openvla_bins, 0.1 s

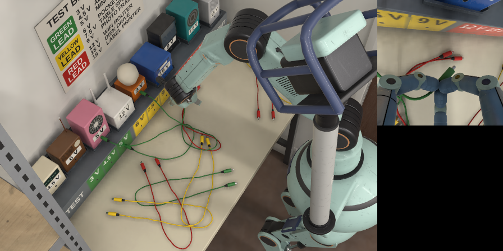R -9 -102 1772, 7 3 100, 86 -51 -4, 2, tips 0 -10 132, 6 3 130, -8 5 132. Base. Camera 1541, -7 -53 -84

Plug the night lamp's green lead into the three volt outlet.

117 137 115 130 123 119 1 128 128 128 128 128 128 128 128 128 128 128 128
